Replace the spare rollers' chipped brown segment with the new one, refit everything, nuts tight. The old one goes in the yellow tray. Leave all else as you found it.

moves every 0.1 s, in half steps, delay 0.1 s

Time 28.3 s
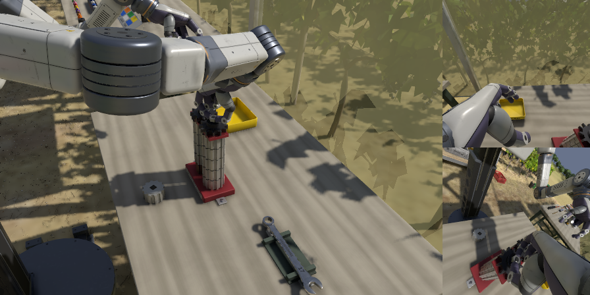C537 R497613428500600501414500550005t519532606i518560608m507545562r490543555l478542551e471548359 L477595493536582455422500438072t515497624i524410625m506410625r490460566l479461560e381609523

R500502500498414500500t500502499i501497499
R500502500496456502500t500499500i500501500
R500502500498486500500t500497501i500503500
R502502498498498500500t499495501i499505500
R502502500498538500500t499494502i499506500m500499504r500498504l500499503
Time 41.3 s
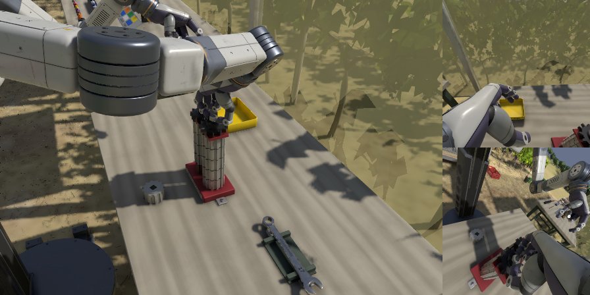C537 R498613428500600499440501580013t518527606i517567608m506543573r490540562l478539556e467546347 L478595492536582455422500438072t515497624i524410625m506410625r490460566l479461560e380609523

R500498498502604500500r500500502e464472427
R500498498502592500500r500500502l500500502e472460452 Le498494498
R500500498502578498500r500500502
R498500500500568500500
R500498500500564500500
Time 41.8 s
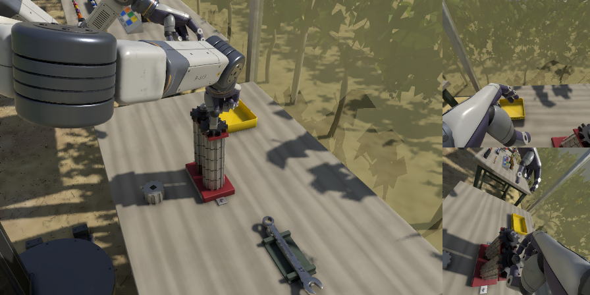C537 R498614428500600499511501599013t518527606i517567608m506543574r490540565l479539559e461539336 L477595492536582455422500438072t515497624i524410625m506410625r490460566l479461560e380609523

R500500500500562500500e494490494
R500500500500564500500
R498500498500568500500
R500500498500570500500
R500500498500580500500
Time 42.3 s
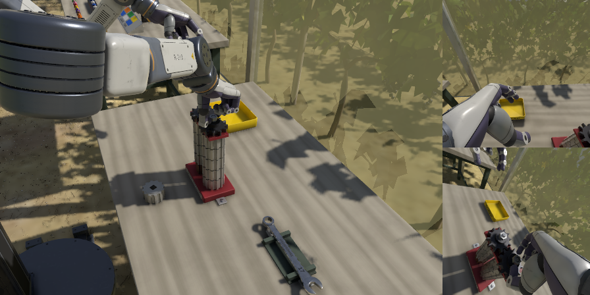C537 R497613427500600499566501575013t518527606i517567608m506543574r490540566l479539559e460537334 L478595492536582455422500438072t515497624i524410625m506410625r490460566l479461560e380609523

R502500500500594498500
R502498502500608498500e537514563
R500500502500616498500
R498500502500622500500e546512600
R496502500498624500500
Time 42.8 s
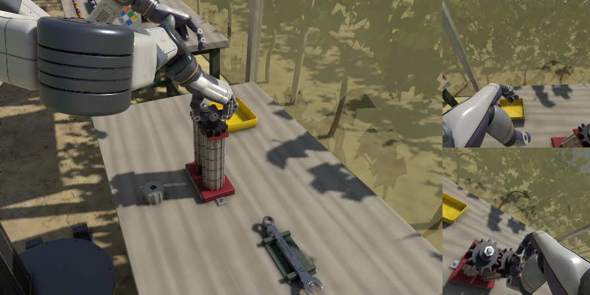C537 R497613427500600501600500499013t518527606i517567608m506543574r490540566l479539559e468541349 L478595492536582455422500438072t515497624i524410625m506410625r490460566l479461560e380608523

R498500500498624502500t500505500i501495500e534518605
R496502502498624502500
R496500502498596502500i501495500e516512578
R496500502498552502500t499498500i500495500
Rt500498500i500499500
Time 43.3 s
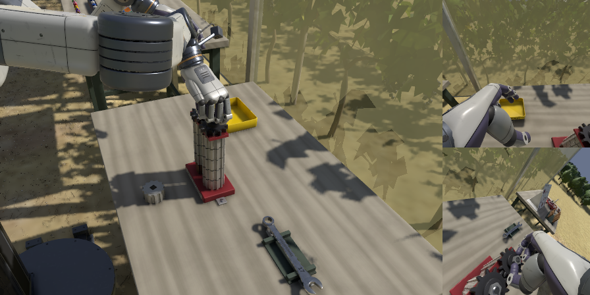C537 R497613427500600500558500419007t518531606i518562608m506543574r490540566l479539559e473545369 L478595493536582455422500438072t515497624i524410625m506410625r490460566l479461560e380608523

Rt500501499i500497498m500500498r500500499l500501499
Rt501506498i501495497m500500497r500500497l501500497
Rt500507497i501494496m500500497l501500497
Rt500505498i501494497m500500497r500500497l501501497
Rt500505498m500500497r500500497l501500497
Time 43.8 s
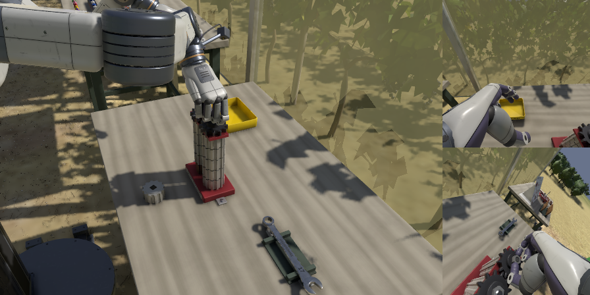C537 R497613427500600500556500417005t517531606i518560607m506543572r490540564l479539557e473545369 L478595492536582455422500438072t515497624i524410625m506410625r490460566l479461560e380609523

R502500502t501506498i501492497m500500497l500500498
Rm500500497r500500497l500500498
Rm500500497r500500497l500500498
Rm500500497l500501498
hold
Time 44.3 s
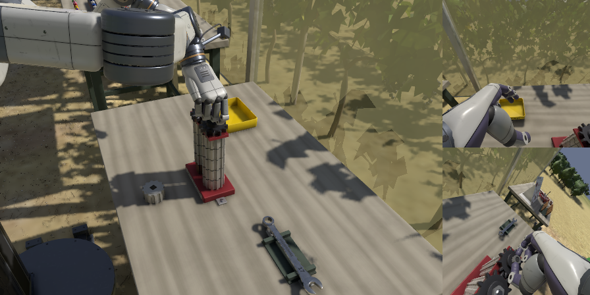C537 R497613427500600500556500417004t517532606i518560608m506543567r491540559l479540553e473545369 L477595492536582455422500438072t515497624i524410625m506410625r490460566l479461560e380609523

R502502502500494500500m500500497r499501498l500501499
R502502500500454500500e496484474
R504502500500410500500
R504500500500384500500m500502499r500502499l500501499e481474416
R504500500500378500500
